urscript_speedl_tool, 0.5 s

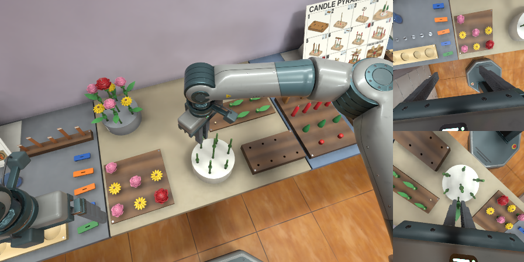R 0 649 336, 0 100 1, -67 1 -74, 13. L -295 548 61, 0 100 0, 96 0 29, 128. Base. Camera 793, -2 88 48, 100 2 0

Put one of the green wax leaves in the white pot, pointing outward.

speedl(in_tool([0.001, 0.001, 0.021, 0.00, 0.00, 0.00]), a=5) # right
rq_move(201) # right
speedl(in_tool([0.000, 0.000, 0.000, 0.00, 0.00, 0.00]), a=5) # left
rq_move(0) # left
set_base([0.000, 0.000, 0.000])
